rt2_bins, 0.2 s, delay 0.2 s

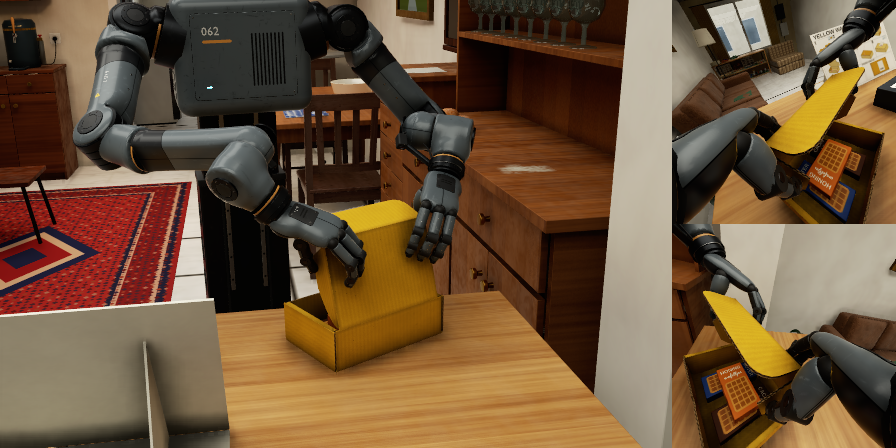R 605 58 164, -26 27 -93, 58 81 8, 55, tips 17 10 123, 27 82 124, 6 82 125, -16 83 121. L 543 218 162, -1 -38 -92, -97 21 -7, 56, tips 17 -10 123, 27 -83 125, 6 -83 124, -16 -82 121. Base. Camera 1692 -204 589, -93 23 -30, 25 97 -3

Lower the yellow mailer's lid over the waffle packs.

0 120 126 115 134 113 128 90 128 126 128 128 130 128 128 128 128 128 130 128 121 124 115 134 113 128 87 127 129 128 128 127 128 128 127 128 128 127 128 128 128 128
